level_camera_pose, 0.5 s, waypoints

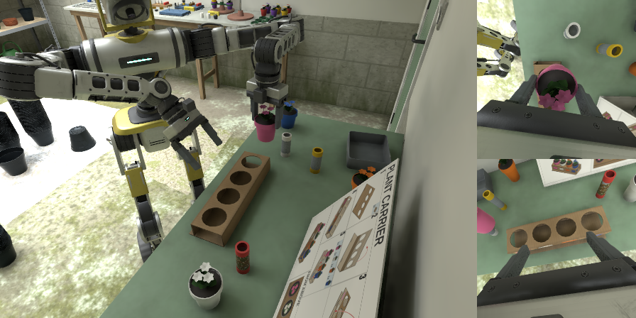R -104 503 672, 58 77 -28, -44 0 -90, 110. L 68 477 793, 0 100 1, 79 0 -61, 72. Base. Camera 664, -2 62 79, 100 3 0
R474626418558577472456500410110 L517619448500600501579500439072 B500500500

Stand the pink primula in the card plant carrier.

L506619442500600500579500439070
